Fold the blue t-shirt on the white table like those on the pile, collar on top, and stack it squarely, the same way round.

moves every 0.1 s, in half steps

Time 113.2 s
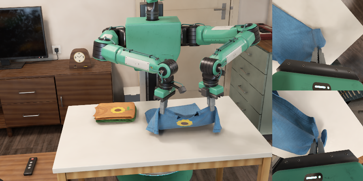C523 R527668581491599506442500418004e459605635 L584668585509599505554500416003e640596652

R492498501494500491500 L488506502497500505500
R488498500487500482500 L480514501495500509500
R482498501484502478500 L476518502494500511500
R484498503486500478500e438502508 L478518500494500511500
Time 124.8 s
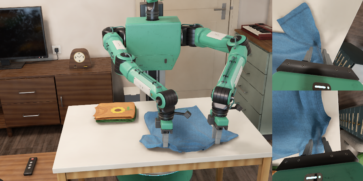C523 R528694557497600500501500400035e484625638 L585694561495600499508500400035e626609643

hold
R497482507 L498482500
R495466509500500500503 L498466500500500500504
R495456509 L498458500e489482496
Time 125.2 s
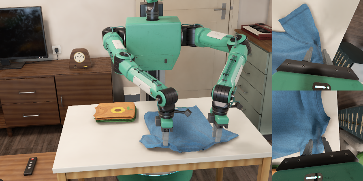C523 R528691557497600500502500400038e482623637 L585690561495600500508500400038e626608643

R495458509 L498460500
R497460509 L498460498
R497462507 L500464500
R497476507 L500476500
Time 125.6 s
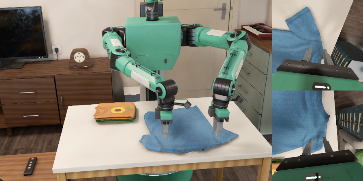C523 R528682558497600500501500400038e479619636 L585683560495600499508500400039e626603644

R497492507500500500503
hold
L498498502
hold
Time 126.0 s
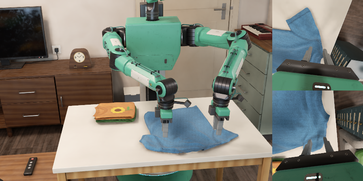C523 R528682558497600500501500400041e478618636 L585682560495600500508500400039e626603644

hold
hold
R501476530500512498507e463478494 L504480514500514498507
R503456558498524498515e424458492 L510462525499528496512
R502446573498528498500e424458494 L513450528499532496500
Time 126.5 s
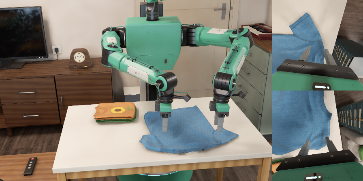C523 R528677563497600499493499400056e469613635 L587678562496600500498500400051e629600645

R504450574502528498507e439466502 L513454528499532496505
R505448570502528498500 L514456526500532498500
R505452570502528498508 L514460526500532498505
R505450568502528498500 L514456526499532496500
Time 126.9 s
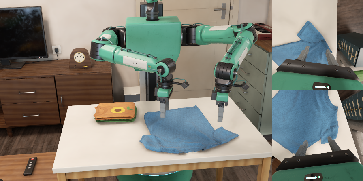C523 R530667578499600500472499404071e456605635 L590669568498600500474500403061e634595649

R505452568502528498504 L512460526501532496503
R508460563502530500500 L510468525502532500500e509488507
R512468559505532503504 L509480521505532503503e509494507
R515470556507532503500 L509482519505530503500
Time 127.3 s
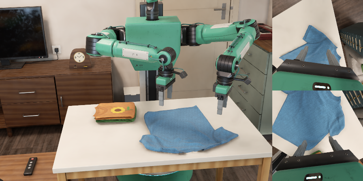C523 R532658593498600502449501414079e451599637 L593662573498600502449501414067e639592653

R517470556507532503505 L509484521505530503504
R513470557507532503500e509478503 L509482521505532503500
R514470559507530503504e505474505 L509482521507532503503
R513470557505530503500 L507482521507532503500
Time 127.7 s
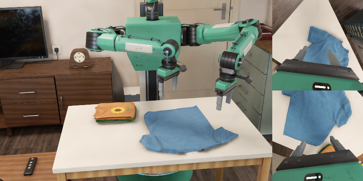C523 R535652605497600506430502429088e451594638 L595659577497600507430503429074e642592655

R515470556505532503505 L509482521505532505503
R515472556507532503500 L509484521505530505500
R515472556507532503504 L511484520507530503504
R513472555507532505500 L507482521505532503500
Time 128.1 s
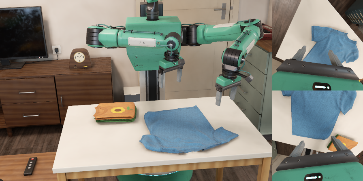C523 R539647615496599511416503445097e452590639 L597656581496599512417503445081e644592657

R513470555507530503504 L507482521505532503503e503496504
R515470556505530503500e509476507 L511482520505530503500e500494502
R515470556505532503505e509474507 L511482520505530503503
R515470556507532503500e509476507 L509482521505532503500
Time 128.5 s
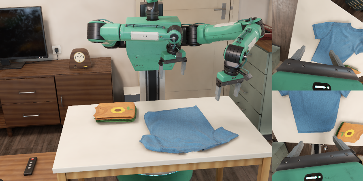C523 R543640629497599516405502470106e453584640 L600652585496599516405502469087e647591659

R515472556507530503504 L509482521507532503503
R515472556505530503500 L509482521507532503500
R515472552505530503500 L509484519505530503500
R507482533504518501500 L506490513502518502500
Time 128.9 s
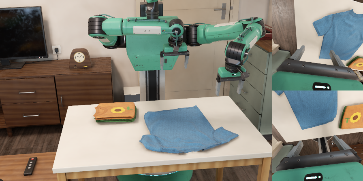C523 R546634640498598520400500491110e455579642 L603649589498598521400500491090e648591660

R500494512502506500500
hold
R498498500500500500500 L496498501
R498498502
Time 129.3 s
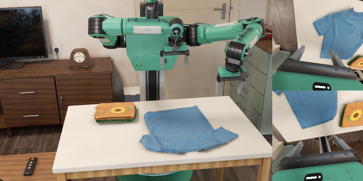C523 R546634640498598520400500492110e455578642 L603649589498598521400500492090e648591660

hold
hold
hold
R498498500
R500498498
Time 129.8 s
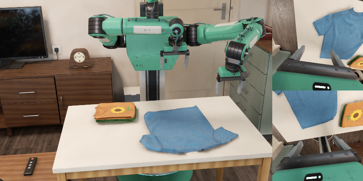C523 R546634640498598520400500492110e455578642 L603649589498598521400500492090e648591660

hold
hold
hold
R515520508496498501491 L500510500496490501494
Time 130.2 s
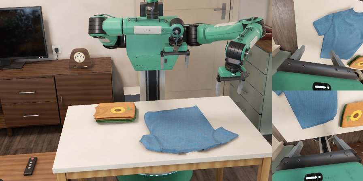C523 R547635639498598520400500492109e455579642 L603649589498598521400500491086e648591660

R532542511492496503482 L504522497492478501488
R543550513491496506500 L509528494490474502500
R543548513490498504490e552508498 L509526494488474502494
R539546514490496504500 L505524495488474502500
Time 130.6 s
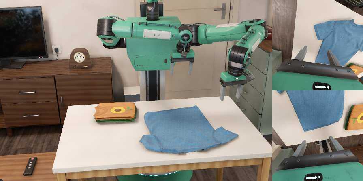C523 R556646642495599514401496490082e465581641 L605656588494599512404497472072e652593663

R537546514490496504491 L503524495490474502494e511506508
R539546514490496504500 L505526495490474500500
R540548512490496504491 L507526493490474500494
R540548512490496504500 L507526495490474502500
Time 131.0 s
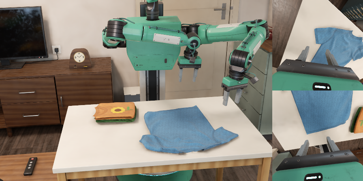C523 R565656645491599507401492487064e477583641 L606662586492600504411494454060e655595665

R539548514490496504491 L507526495490474502493
R541546514492498501500 L505524495488474502500
R538546512492498501494e556518509 L505524495488476502497
R534550511492496503500 L505532495492480501500
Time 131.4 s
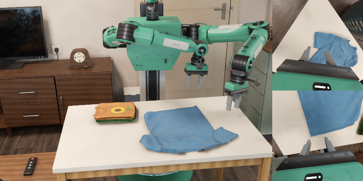C523 R574667647489599500402489485049e489587643 L608668584491599494421489439050e659597668

R530554509494498503496 L503542495494486501500e499516494
R523558506 L501552496496492501500e496520490
R519560503498500498497 L499558496498496500496e492522485
R517562503 L499560496
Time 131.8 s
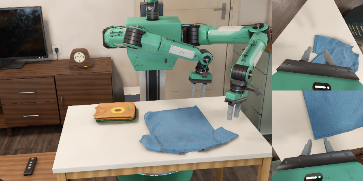C523 R579680648488599498402488485042e497594644 L609680583491599492425488435046e659601667

R515558504 L498556498
R509534503 L498534500
hold
hold
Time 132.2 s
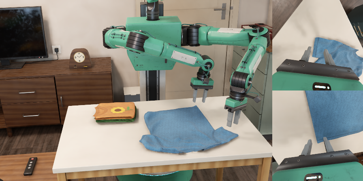C523 R581687648488599498402488485042e500599644 L609687582490599492425487435046e658605666

hold
R498498502 L498498502
hold
R498500502 L498500502
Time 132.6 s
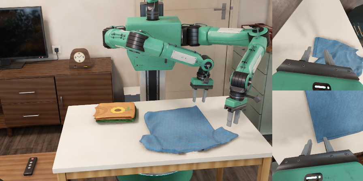C523 R581687648488599498402488485042e500599644 L609687583490599492425487435046e658605666

R496510503 L498510502
R494522503e499532494 L498520502
R494528503e492544491 L498526502502502500500
R494528501e499538494 L498528502
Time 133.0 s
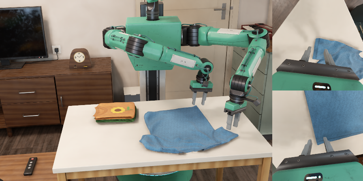C523 R580692648488599498402488485042e499604643 L609692583491599493424488436046e657607665

R494526501 L498528502
R496524503 L498524502
R498514502 L498514502
R498504502
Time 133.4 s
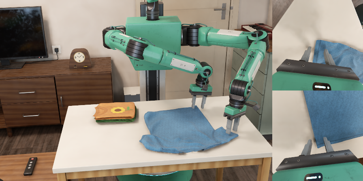C523 R580696648488599498402488485042e499608643 L609696583490599493424488436046e657609664

hold
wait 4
R498500502 L498500502
R496502503 L498502502
R496504503 L498502502
